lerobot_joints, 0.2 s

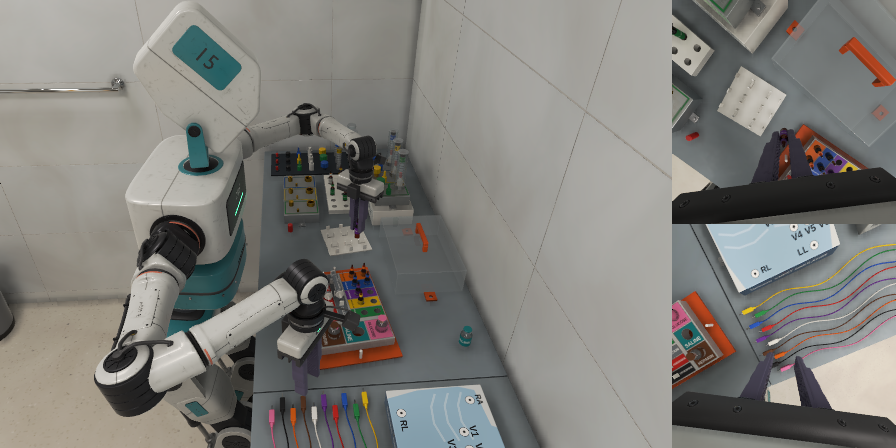R joints 129 83 -115 122 -79 99 -116, 341 -379 168, 0 0 -100, -43 -90 0, 39. L joints 92 46 -85 105 -87 96 -64, 447 204 129, -1 1 -100, 83 -55 -1, 15. Torso joints 344. Base. Camera 398 -1009 994, -1 82 -58, 100 3 2
{"right_j1.pos": 128.9, "right_j2.pos": 83.4, "right_j3.pos": -115.3, "right_j4.pos": 121.9, "right_j5.pos": -79.3, "right_j6.pos": 99.3, "right_j7.pos": -116.3, "right_grip.pos": 30, "left_j1.pos": 91.6, "left_j2.pos": 46.0, "left_j3.pos": -84.9, "left_j4.pos": 105.3, "left_j5.pos": -87.1, "left_j6.pos": 96.2, "left_j7.pos": -64.0, "left_grip.pos": 12, "t1.pos": 344.0, "forward.pos": 0.0, "left.pos": 0.0, "turn_left.pos": 0.0}

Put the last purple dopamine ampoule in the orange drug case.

{"right_j1.pos": 128.9, "right_j2.pos": 83.4, "right_j3.pos": -115.2, "right_j4.pos": 121.9, "right_j5.pos": -79.2, "right_j6.pos": 99.3, "right_j7.pos": -116.3, "right_grip.pos": 30, "left_j1.pos": 91.4, "left_j2.pos": 37.3, "left_j3.pos": -84.7, "left_j4.pos": 101.3, "left_j5.pos": -87.9, "left_j6.pos": 95.6, "left_j7.pos": -58.8, "left_grip.pos": 9, "t1.pos": 344.0, "forward.pos": -0.1, "left.pos": 0.0, "turn_left.pos": 0.0}
